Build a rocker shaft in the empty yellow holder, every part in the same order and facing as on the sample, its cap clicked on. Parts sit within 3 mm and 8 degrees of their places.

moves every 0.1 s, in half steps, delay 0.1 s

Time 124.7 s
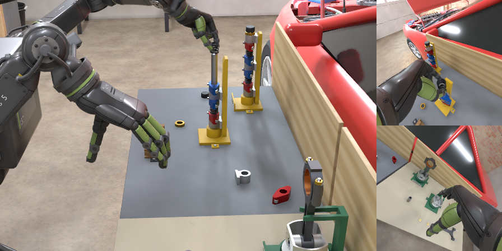C527 R474611437499600501600501502096t515488623i521606624m504606625r487607622l472604602e397612415 L518627625543587476451500413013t516474624i515437626m506455563r490457556l478458551e425597662

L497536502
L497558502
L498576501e501522507
L500574503
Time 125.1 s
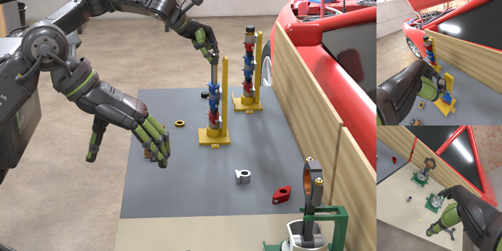C527 R474611437499600501600501502096t515488623i521606624m504606625r487607622l472604602e397612415 L518638625543587476451500413013t516474624i515437626m506455563r490457556l478458551e425600664

L497562502
L497544502
L497526502t500491498i501510497
L498514501t500497499i500503499
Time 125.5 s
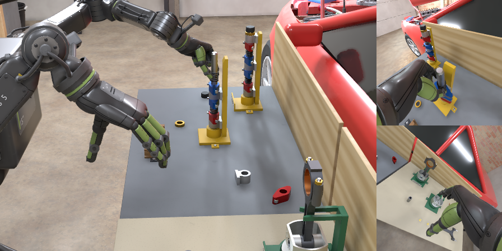C527 R474611437499600501600501502096t515488623i521606624m504606625r487607622l472604602e398612415 L518650625543587476451500413013t516474624i515437626m506455563r490457556l478458551e426605665

L498506501t500501500i500499500
Lt500503500i500497500
Lt500505500i500495500
Lt500508500i500489500m500502503r500502504l500502504
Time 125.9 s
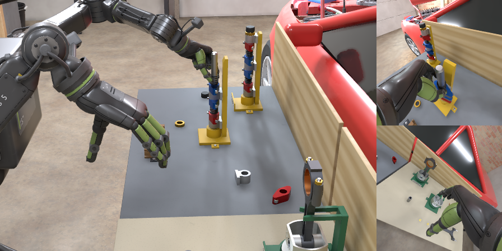C527 R474611437499600501600501502096t515488623i521606624m504606625r487607622l472604602e398612415 L518652625543587476451500413017t516477624i515435626m506455563r490457556l478458551e426606665

Lt500504500i500492500m500503505r500501504l500501503
Lt499500500i500496500m500502508r500502507l501502506
L496498501m500500506l500500503
L489492506m500499505r500500504l500500503
